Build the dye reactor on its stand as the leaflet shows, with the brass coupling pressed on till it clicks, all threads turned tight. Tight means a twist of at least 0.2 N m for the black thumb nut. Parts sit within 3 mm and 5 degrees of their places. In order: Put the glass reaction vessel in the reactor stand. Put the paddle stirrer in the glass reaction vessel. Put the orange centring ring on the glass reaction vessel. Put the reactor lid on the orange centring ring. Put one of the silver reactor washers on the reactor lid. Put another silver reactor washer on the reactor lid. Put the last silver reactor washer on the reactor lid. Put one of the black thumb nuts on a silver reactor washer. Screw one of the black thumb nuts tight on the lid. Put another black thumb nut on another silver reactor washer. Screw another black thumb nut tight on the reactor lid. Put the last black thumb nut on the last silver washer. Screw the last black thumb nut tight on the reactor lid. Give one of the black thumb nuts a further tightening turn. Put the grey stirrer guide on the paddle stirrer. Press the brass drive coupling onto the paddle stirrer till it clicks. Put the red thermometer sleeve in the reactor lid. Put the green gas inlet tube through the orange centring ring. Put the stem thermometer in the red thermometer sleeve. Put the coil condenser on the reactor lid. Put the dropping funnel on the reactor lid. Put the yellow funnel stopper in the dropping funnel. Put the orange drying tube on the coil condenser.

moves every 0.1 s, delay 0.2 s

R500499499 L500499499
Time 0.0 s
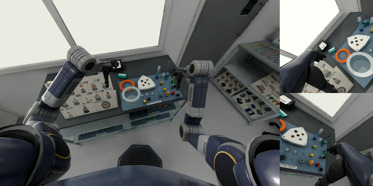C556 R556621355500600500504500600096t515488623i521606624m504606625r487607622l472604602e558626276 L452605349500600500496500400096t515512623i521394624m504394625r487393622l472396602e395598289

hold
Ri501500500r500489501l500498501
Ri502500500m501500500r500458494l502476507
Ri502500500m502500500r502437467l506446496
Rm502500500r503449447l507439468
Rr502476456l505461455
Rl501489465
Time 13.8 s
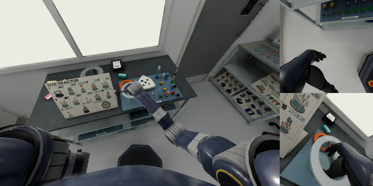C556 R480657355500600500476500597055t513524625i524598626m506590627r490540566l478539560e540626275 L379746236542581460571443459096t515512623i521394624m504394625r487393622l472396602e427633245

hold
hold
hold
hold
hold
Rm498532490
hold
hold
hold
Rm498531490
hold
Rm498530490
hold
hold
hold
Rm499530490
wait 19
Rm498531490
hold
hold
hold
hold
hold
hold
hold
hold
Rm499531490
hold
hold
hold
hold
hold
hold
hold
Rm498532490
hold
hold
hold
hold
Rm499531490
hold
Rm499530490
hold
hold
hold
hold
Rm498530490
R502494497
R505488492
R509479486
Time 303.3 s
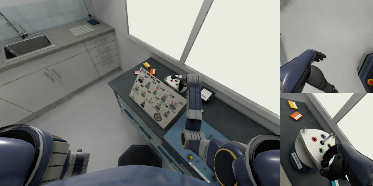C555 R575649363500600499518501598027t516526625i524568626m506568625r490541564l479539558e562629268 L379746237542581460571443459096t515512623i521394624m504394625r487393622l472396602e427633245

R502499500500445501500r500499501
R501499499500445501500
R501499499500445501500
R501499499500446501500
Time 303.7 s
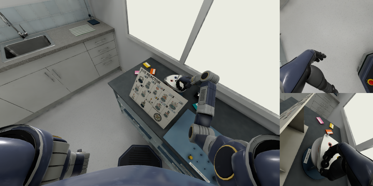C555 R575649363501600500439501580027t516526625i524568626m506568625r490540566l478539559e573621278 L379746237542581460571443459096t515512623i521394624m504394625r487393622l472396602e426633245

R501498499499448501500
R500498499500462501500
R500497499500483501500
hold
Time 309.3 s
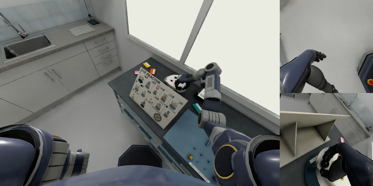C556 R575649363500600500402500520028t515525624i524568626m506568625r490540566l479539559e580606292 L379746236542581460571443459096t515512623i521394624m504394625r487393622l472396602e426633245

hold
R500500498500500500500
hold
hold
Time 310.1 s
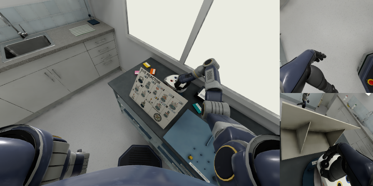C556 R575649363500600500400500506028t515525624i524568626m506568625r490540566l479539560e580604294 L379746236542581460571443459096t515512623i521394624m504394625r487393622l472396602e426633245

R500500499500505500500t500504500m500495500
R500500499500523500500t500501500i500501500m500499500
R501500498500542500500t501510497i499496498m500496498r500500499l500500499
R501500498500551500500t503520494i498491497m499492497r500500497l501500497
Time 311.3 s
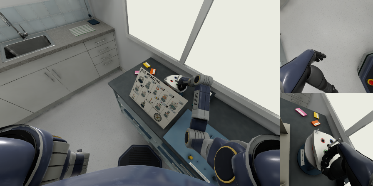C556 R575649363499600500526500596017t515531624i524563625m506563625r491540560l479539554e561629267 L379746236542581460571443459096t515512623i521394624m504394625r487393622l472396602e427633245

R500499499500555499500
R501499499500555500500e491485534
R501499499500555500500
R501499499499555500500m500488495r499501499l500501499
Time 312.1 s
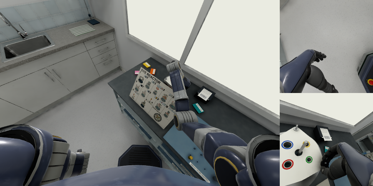C556 R575649363500600500597500475017t515531624i524563625m506563625r490542556l478541551e550612295 L379746236542581460571443459096t515512623i521394624m504394625r487393622l472396602e427633245

R501499498500514500500t502521493
Rt502519493i498489496
Rt502518494m499492496
Rt501515495i498491497m500493497
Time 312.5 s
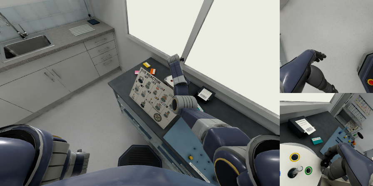C556 R575649363500600500578500438017t515530624i524562625m506563625r490543556l478541551e548604302 L379746236542581460571443459096t515512623i521394624m504394625r487393622l472396602e427633245

R500499498500499500500t501507498i499497499m500497499
R500499498500496500500t500499500i500501500m500501500
R501499498500480500500t500499500i500502500m500502500
R501499498500461500500t500498500i500503500m500503500
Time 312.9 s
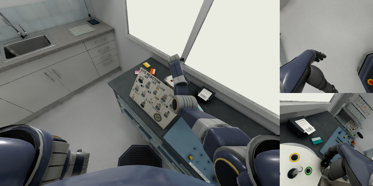C556 R575649363500600500580500440019t515529624i524563625m506564625r490543556l478541551e548605302 L379746236542581460571443459096t515512623i521394624m504394625r487393622l472396602e427633245

R500499498500450500500t500498500i500503500m500503500
R500500498500446500500
R500500499500445500500
R501500499500445500500i500501500r500499502l501498503e517524459
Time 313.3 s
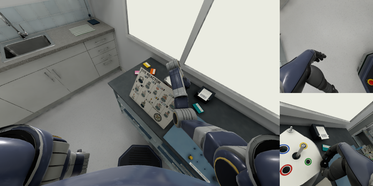C555 R575649363500600500600500505025t515527624i524567625m506567625r490543556l478541551e552620286 L379746236542581460571443459096t515512623i521394624m504394625r487393622l472396602e427633245

R501500499500445500500r500498506l500498505
R501500499501446501500r500498504l500499504
R501499499501446501500m500501500r500499506l500499502
R501499499501445500500r500499505l500500502
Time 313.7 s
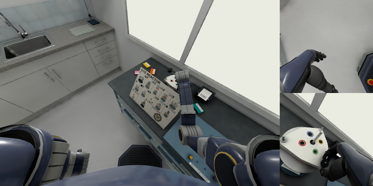C555 R575650363500600499564501577026t515526624i524567625m506567625r490541560l478539555e558629270 L379746237542581460571443459096t515512623i521394624m504394625r487393622l472396602e427633245

R501499499501445500500
R502500499500446501500i499500500
R502499500500446501500r500500501l501500502
R502499500500445501500
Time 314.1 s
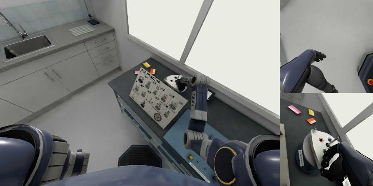C555 R575649363501600500487500599027t515526624i524568625m506568625r490540565l478539557e565628269 L379746237542581460571443459096t515512623i521394624m504394625r487393622l472396602e427633245

R501499500500445501500
R501499500500445501500l500500502
R501498499500446501500
R500498499499447501500l500500501
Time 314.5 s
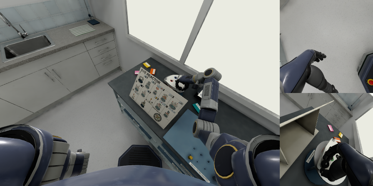C555 R575650363501600500418501557027t515526624i523568625m506568625r490540566l479539559e576618281 L379746237542581460571443459096t515512623i521394624m504394625r487393622l472396602e426633245

R500498499500461501500
R500497499500483501500
hold
hold
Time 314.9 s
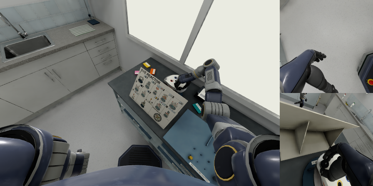C556 R575649363500600500400500506027t515526624i523568625m506568625r490540566l479539560e580604293 L379746236542581460571443459096t515512623i521394624m504394625r487393622l472396602e426633245

hold
Rt500504500i500496500m500495500
hold
R500500499500501500500i500496500m500495500
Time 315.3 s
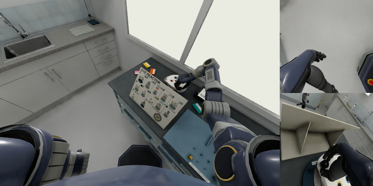C555 R575649363499600499400500506025t515527624i523567625m506567625r490540566l479539560e580603294 L379746236542581460571443459096t515512623i521394624m504394625r487393622l472396602e426633245

R500500499500505500500i500499500m500499500
R500500499500523499500t501510497i500496499m500496498r500500498l500500498
R500500498500542499500t501518494i499493497m500492496r500500497
R501500498501552500500t502522493i499491497m500491496l501500497
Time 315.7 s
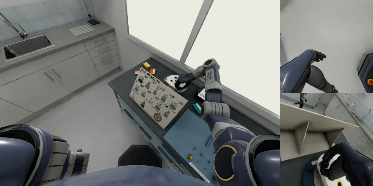C556 R575649363500600499402500521020t515529624i524564625m506564625r490540565l479539559e580608290 L379746236542581460571443459096t515512623i521394624m504394625r487393622l472396602e426633245

R500500498501554500500t503523492i498490497m499490496r500500497
R499499498500555500500t504524491i498488496m499488495r500500497l501501497
R499499499500555500500
R500499499500554500500r500500497l500500498
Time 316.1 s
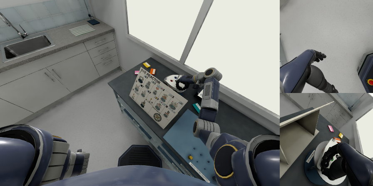C555 R575649363500600500447500585017t515532623i524564625m506564625r490540562l479540556e571624274 L379746236542581460571443459096t515512623i521394624m504394625r487393622l472396602e426633245

R500499499500554500500i498487496l500500498
R500500499500555500500r500501497l500500498
R500499499500555499500
R500499500500555499500t502523491l500501498
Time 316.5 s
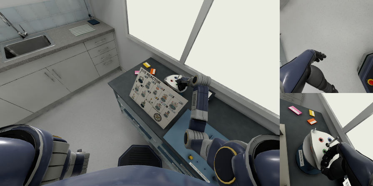C555 R575649363499600500527500596017t516532623i524564625m506564625r491540558l479540553e561629267 L379746236542581460571443459096t515512623i521394624m504394625r487393622l472396602e427633245

R500500500500555500500r499501499e492490526
R501499500500555500500
R501499500499555499500
R501499499499555500500r500501499l500501499
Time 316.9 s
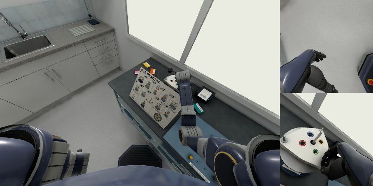C555 R575649363499600501589500546017t516532624i524564625m506563625r490541557l478541551e556626277 L379746237542581460571443459096t515512623i521394624m504394625r487393622l472396602e427633245

R502499499500555500500
R502499499500554500500
R502499499500552500500
R501499498500534500500
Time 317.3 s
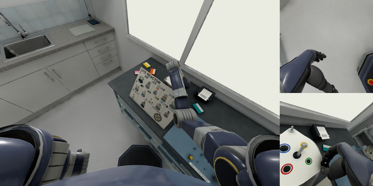C556 R575649363500600500594500465017t516531624i524563625m506563625r490542556l478542551e550612295 L379746236542581460571443459096t515512623i521394624m504394625r487393622l472396602e427633245

R501499498500513500500
hold
hold
R501499498500499500500t502521492i498490496m500491496r500501500
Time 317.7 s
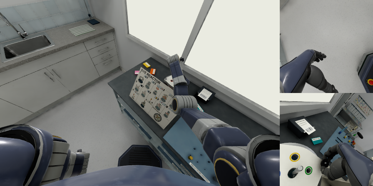C556 R575649363501600500579499438017t515531624i524563625m506563625r490542556l478542551e548604302 L379746236542581460571443459096t515512623i521394624m504394625r487393622l472396602e427633245

R501499498500494500500t501509498i499496499m500496499
R502499498500476501500t500499500i500501500m500501500r500499500
R502499498500458501500t499498500i500502500m500502500r500499500
R501500498500449500500t499498500i500503500m500503500
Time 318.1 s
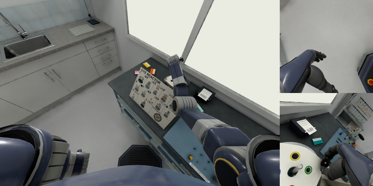C556 R575649363500600500587500452019t516530624i524564625m506563625r490543556l478542551e549608298 L379746236542581460571443459096t515512623i521394624m504394625r487393622l472396602e427633245

R500500498500446500500
R500500498500445500500
R501500499501445500500e517523459
R501500499501445500500t500499500r500499502l500499501
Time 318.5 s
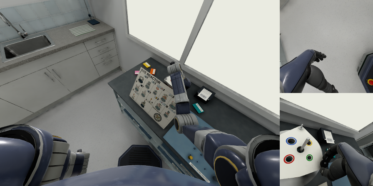C555 R575649363500600500596500529024t515527624i524567625m506566625r490542556l478542551e554624281 L379746236542581460571443459096t515512623i521394624m504394625r487393622l472396602e427633245

R500500499500445500500m500501500
R500500499500445500500r500499506l501498505
R501500499500445501500t500499500l501499503
R502499499501445501500
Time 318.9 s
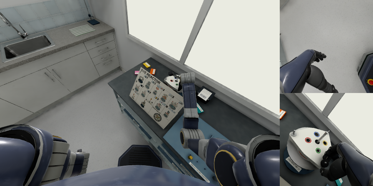C555 R575650363501600499543500590025t515527624i524567625m506567625r490541559l478541552e560629268 L379746237542581460571443459096t515512623i521394624m504394625r487393622l472396602e426633245

R501499500501446501500r500500502l500500502
R501500500500446501500r500500502
R501500500500445501500r500500502l500500503
R501499500500445501500i500501500r500500502
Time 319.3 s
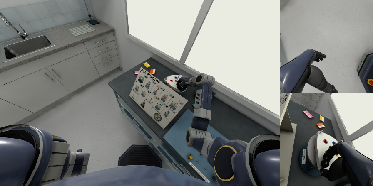C555 R575650363501600500463501593026t515526624i524567625m506568625r490541563l478540556e568626271 L379746237542581460571443459096t515512623i521394624m504394625r487393622l472396602e426633245

R501498499500445501500r500500502l500500502
R501498499499446501500
R501498499499448501500
R500498499500465501500l500500501
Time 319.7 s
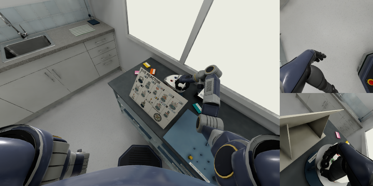C555 R575650363501600500407501536026t515526624i524568625m506568625r490541565l478540558e579612286 L379746236542581460571443459096t515512623i521394624m504394625r487393622l472396602e426633245

hold
hold
R500499498500500500500l501499501
hold
